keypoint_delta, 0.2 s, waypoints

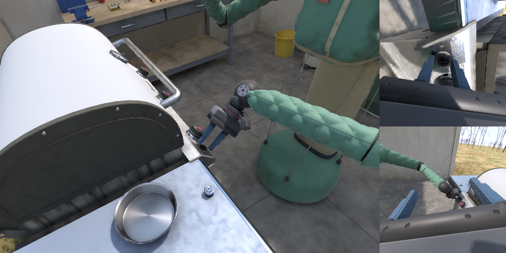R 82 209 956, 24 7 -97, -91 -32 -25, 110. L 4 566 508, -67 64 -38, -72 -69 10, 35. Camera 1456, -6 69 72, 100 9 0

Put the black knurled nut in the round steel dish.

R498501500 L498501499499506515502493487
